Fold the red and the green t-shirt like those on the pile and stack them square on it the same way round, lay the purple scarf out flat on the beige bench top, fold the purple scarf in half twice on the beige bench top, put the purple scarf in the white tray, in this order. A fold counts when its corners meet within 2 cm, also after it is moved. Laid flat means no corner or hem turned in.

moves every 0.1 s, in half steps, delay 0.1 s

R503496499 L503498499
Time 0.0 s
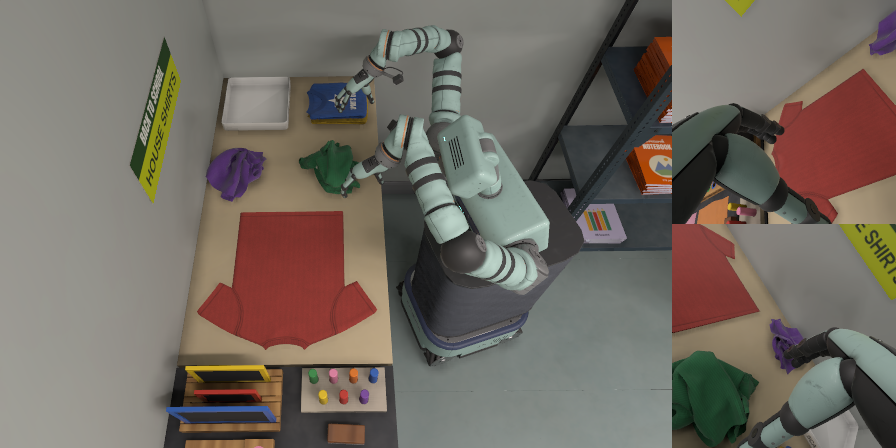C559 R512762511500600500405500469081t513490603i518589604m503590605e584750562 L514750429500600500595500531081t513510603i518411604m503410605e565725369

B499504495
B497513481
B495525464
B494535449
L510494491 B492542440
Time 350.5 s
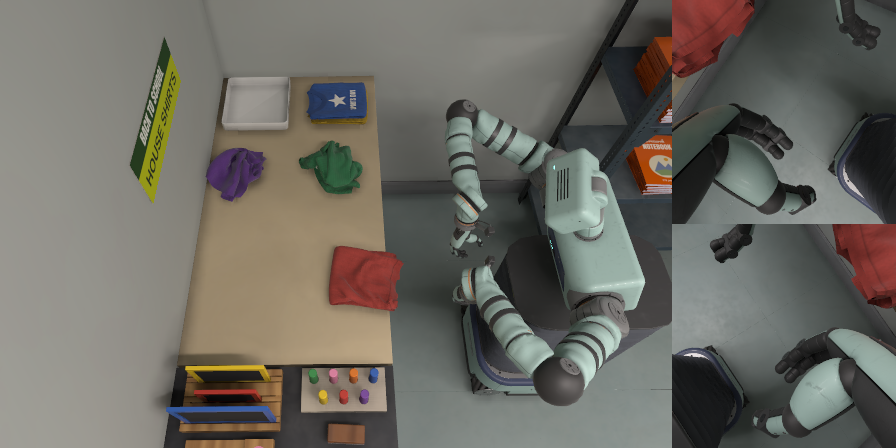C559 R596816418564577500426562474040t513513605i518566605m503566605e590761499 L593816379564577500574438475040t513487604i518434605m504435605e606741307

R504492501 L504492499
R504478499499500502500e509474499 L504478499499500502500e499498496
R504462499e518450496 L504462501e500488494
R506448500e523438495 L506448500e503474497
R506444500e523436495 L506444500e507468498
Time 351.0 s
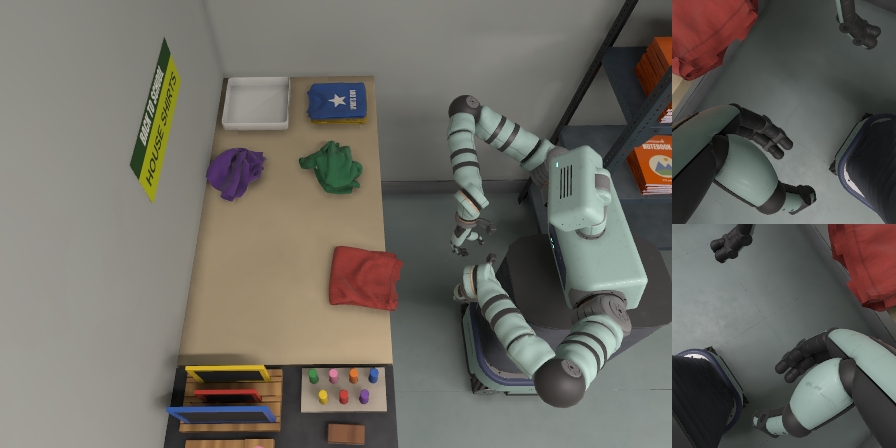C559 R596811418564577500425561474040t513513605i518566605m503566605e592755499 L593811379563577500575439475040t513487604i518434605m504435605e607740306

R502452501e518448496 L502452501e504472501
R499460502e516456495 L499460502e504472501
R497464501e515458494 L497464501e506470502
R500466500e512462496 L500466500e504476501
R502464501e512462496 L503466499e504476501
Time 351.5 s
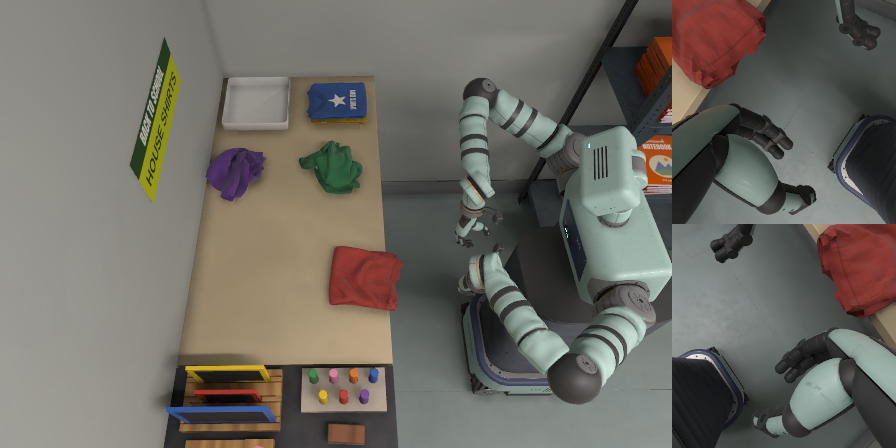C559 R596799418564577500426562474040t513513605i518566605m503566605e598739498 L593798379564577500575438475040t513487604i518434605m504435605e609730306

R502464501e513460494 L502464501e504476501
R502474501e509468492 L502472501e499484502
R500488500e504480493 L500488500e495496502
R497498501500500500500 L500500500501500498500
L500502500
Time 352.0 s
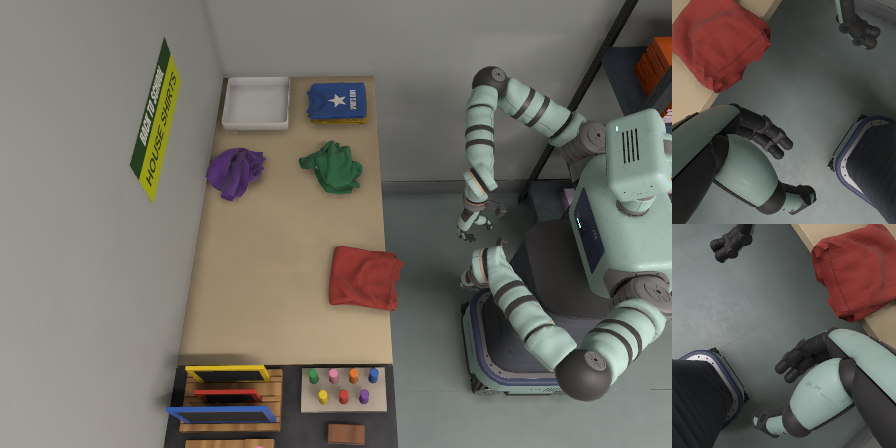C559 R596791418564577500426562474040t513513605i518566605m503566605e601729497 L593791379564577500575438475040t513487604i518434605m504435605e610725306

hold
R502494501500500500500
Rt500499500i500501500 L504494501t500501500i500499500m500499500
R500496500500502506500t500493500i500507500m500506500 L499496502500500506500t500507500i500493500m500493500
R490498503501502515500t500490500i500510500m500509500 L491498501501502515500t500510500i500490500m500490500
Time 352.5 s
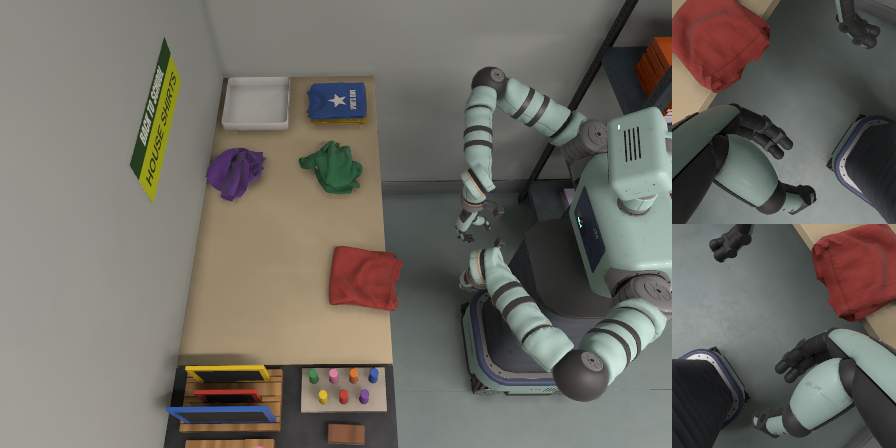C559 R596792419564577500426562474041t513513605i518566605m503566605e601730497 L592792379564577500574438475040t513487604i518434605m504434605e610725306

R484502505501502522500 L483502501502502524500
R479506506501504528500m500505500 L477506499500502530500
R477508507502504532500 L475508500502504532500
R477510507504504533500 L477510500502504532500
R475510504504504533500 L477510500502502532500
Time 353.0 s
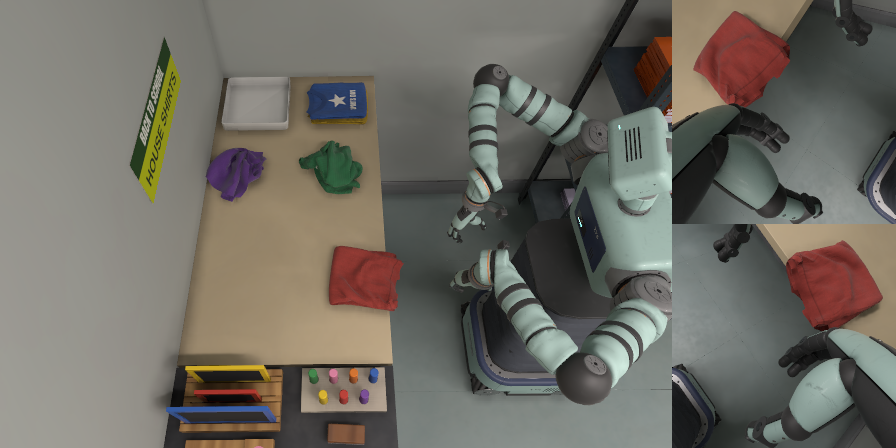C559 R590794420546589499414545477059t513503605i518575605m503575605e602728498 L586794379546589500585456472059t513497604i518424605m504425605e611726304

R475512504502504532500 L477512500502502532500
R477514505502504532500 L478514501502504532500
R478516503502504532500 L478516503502504532500
R478516503502504532500 L477516500502504532500
R480516504501504534500 L477516500503504535500
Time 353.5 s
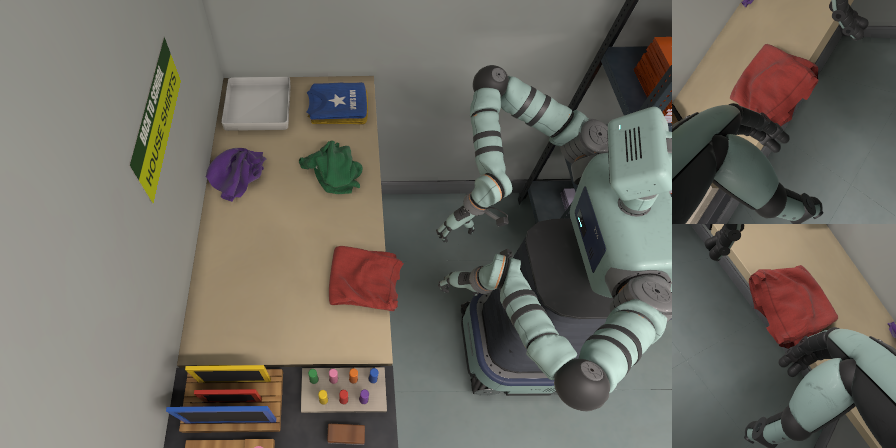C559 R582799421517598500403517481060t513503605i518576605m503575605e601729497 L578799379517599500594484469060t513497604i518424605m504425605e611730302

R480518502501506534500 L478518501503502535500
R478520501502504532500 L480520502502502532500
R478520501502504532500 L478520501502504532500
R480522502502504532500 L477520500501504534500
R479522499504504533500 L478522501502502532500e490544499
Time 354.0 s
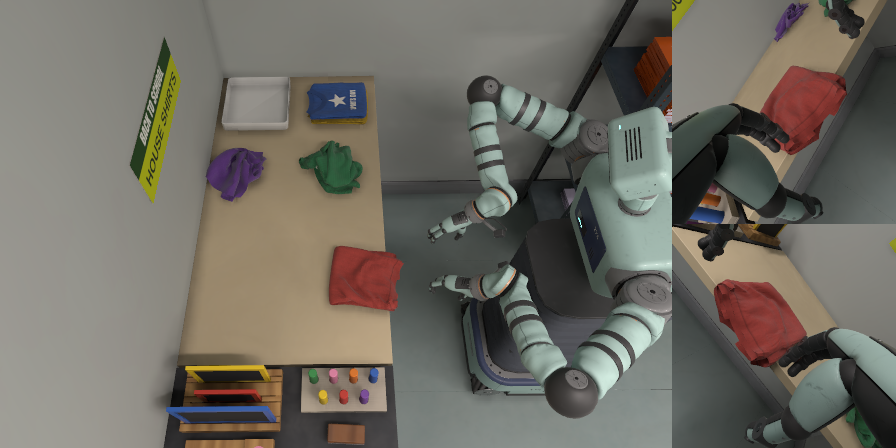C559 R573806421483599501402484486060t513503605i518576605m503575605e596737491 L570806379483598502592517466060t513497604i518424605m504425605e609742300

R479522499504502533500 L480524504504502533500e490550505
R479526499504500533500 L480526504504500533500e490556503
R481528500504500533500 L480526504504500533500
R481530500504500533500 L480530504504500533500
R480530497502500532500e495574490 L481530506503500535500
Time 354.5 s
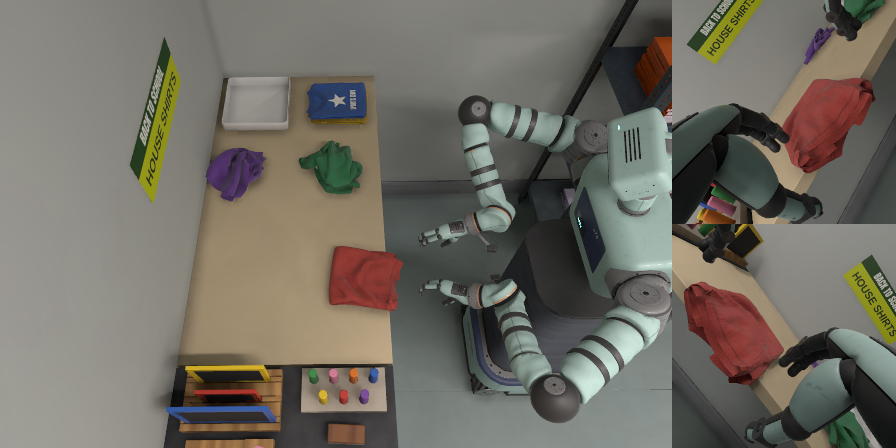C559 R567813421457590505410458486060t513503605i518576605m503575605e593747486 L563813380457590505584542466060t513497604i518424605m504425605e607754301

R480532497502500532500e501588498 L481532506503500535500
R482534498504500533500e507588498 L480534508504500533500
R482536498504500533500e510584495 L478536507504500533500
R482538496504500533500e513578492 L480536508504500533500
R482540496504500533500e517574489 L480538508504500533500
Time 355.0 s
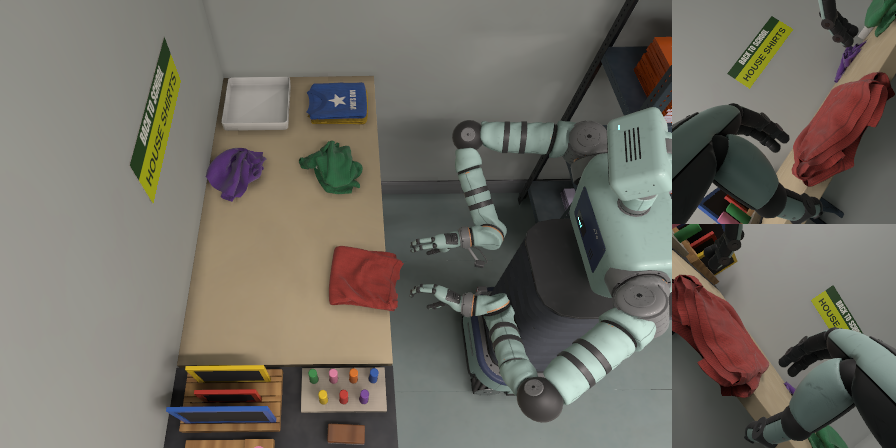C559 R559823420429570508430431484060t513503605i518576605m503575605e594774484 L555823382429570507564569468060t513497604i518424605m504425605e606775306

R480540497502500532500e518568485 L480538508504500533500
R484532497501498528500e516554484 L485532507504500527500
R491522497502498520500e513538487 L490522505502500520500
R496512499501500511500e509520492 L497510503501500511500
L502502501
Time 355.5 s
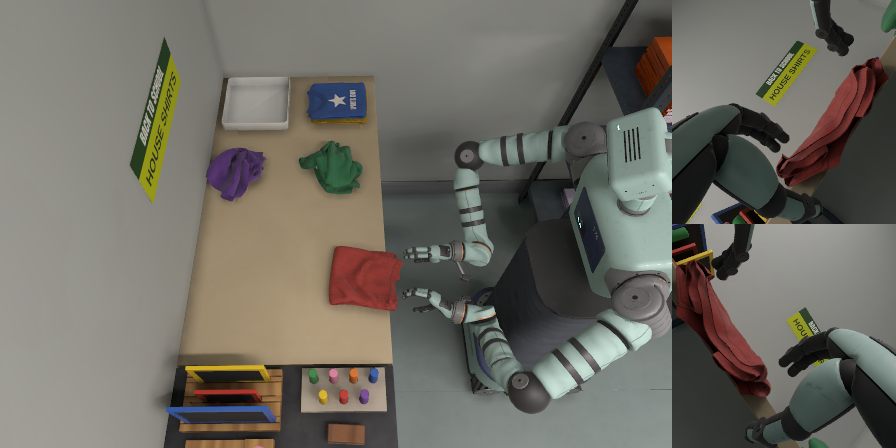C559 R554831419415552509448417483060t513503605i518576605m503575605e598786481 L550831383414551509547583470060t513497604i518424605m504425605e607786311

L502498501
hold
hold
L497490497501500498500t500506500i500494500m500494500
Re501504503 L492480493499500496500t500507500i500493500m500493500
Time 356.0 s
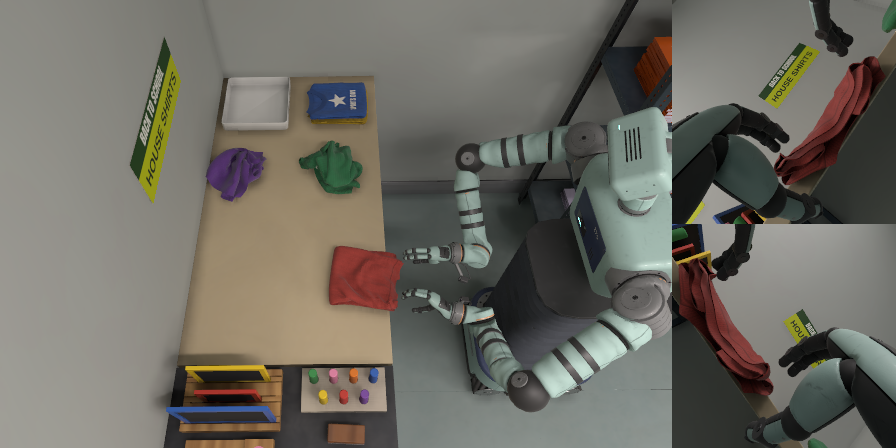C559 R554832419414550509449416483060t513503605i518576605m503575605e599787480 L550832383414550509546584470060t513497604i518424605m504424605e607787312

L486474491501498492500
R500498500e505508504 L480472491502498488500
Re507510504 L473480491501498490500
R500498500 L469492492500498494500
Re503508503 L463498496
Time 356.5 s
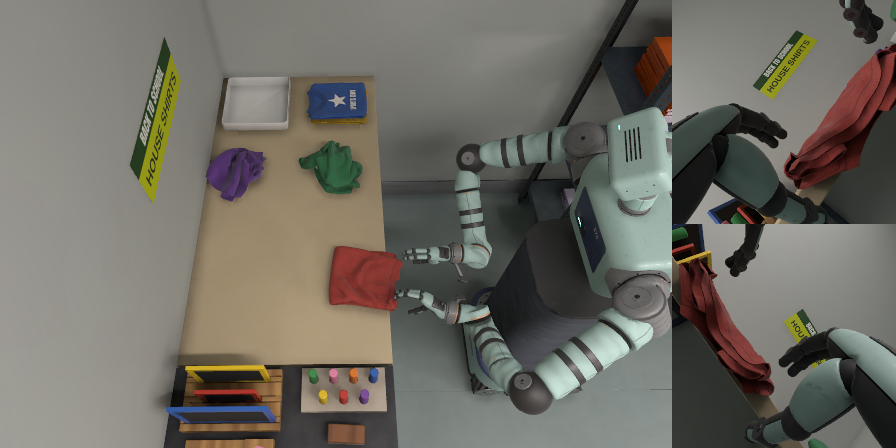C559 R554832419414550509449416483060t513503605i518576605m503575605e600789482 L544827381418557508553580471074t513504604i518418605m503418605e606780310

R500498500 L461500495
R500498500 L467504497e489496515
L473508497e490500518
R501498498 L484520499e494510517
L492530499e498520518
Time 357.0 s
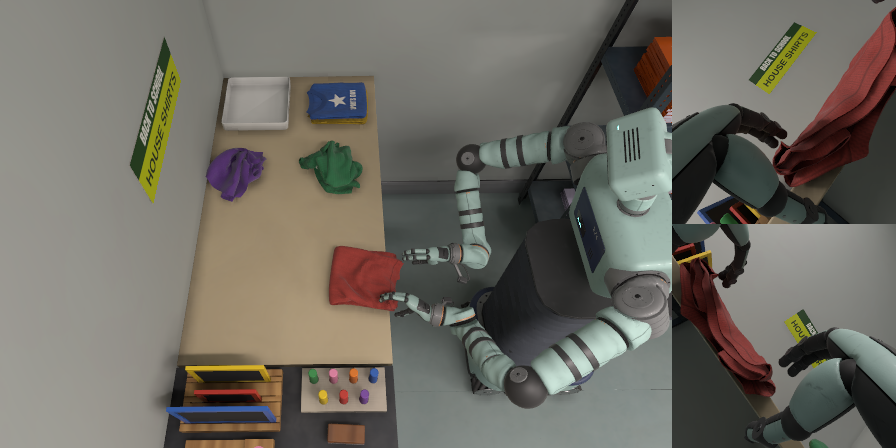C559 R553832419414550509449416483060t513503605i518576605m503575605e600790482 L535830380418557508553580472074t513504604i518418605m503418605e603779312

R498498499 L496528499e501520515
R498498499e503502499 L500520500e500516513
R501498498 L502510501
hold
hold
